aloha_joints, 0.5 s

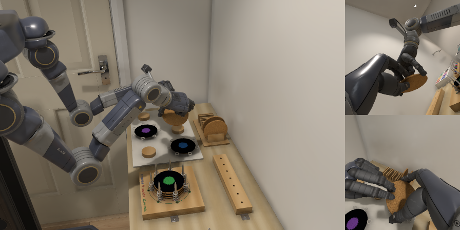R joints -27 36 6 93 13 -81 25, 537 78 186, -3 51 -86, 98 17 6, 93, tips 15 -8 124, 24 98 127, 6 101 126, -10 41 59, -21 41 53. L joints 29 22 -15 78 108 -83 -94, 518 107 198, 42 -82 -39, 0 43 -90, 8, tips 16 -34 125, 24 -58 126, 7 -57 126, -10 -43 56, -22 -42 51. Torso joints 581. Base. Camera 402 -830 704, 12 86 -50, 99 -15 -3
[0.512, 0.382, -0.267, 1.358, 1.884, -1.442, -1.632, 0.08, 0.016, -0.034, 0.125, 0.024, -0.058, 0.126, 0.007, -0.057, 0.126, -0.010, -0.043, 0.056, -0.022, -0.042, 0.051, -0.472, 0.632, 0.098, 1.616, 0.223, -1.422, 0.429, 0.97, 0.015, -0.008, 0.124, 0.024, 0.098, 0.127, 0.006, 0.101, 0.126, -0.010, 0.041, 0.059, -0.021, 0.041, 0.053, 0.581, 0.000, 0.000, 0.000]

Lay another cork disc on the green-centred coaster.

[0.557, 0.376, -0.248, 1.405, 1.881, -1.490, -1.578, 0.24, 0.015, -0.029, 0.125, 0.024, -0.065, 0.126, 0.007, -0.065, 0.125, -0.010, -0.040, 0.063, -0.021, -0.040, 0.057, -0.462, 0.615, 0.089, 1.660, 0.176, -1.466, 0.442, 0.81, 0.015, 0.001, 0.126, 0.024, 0.098, 0.126, 0.006, 0.099, 0.126, -0.010, 0.041, 0.059, -0.021, 0.040, 0.054, 0.581, 0.000, 0.000, 0.000]
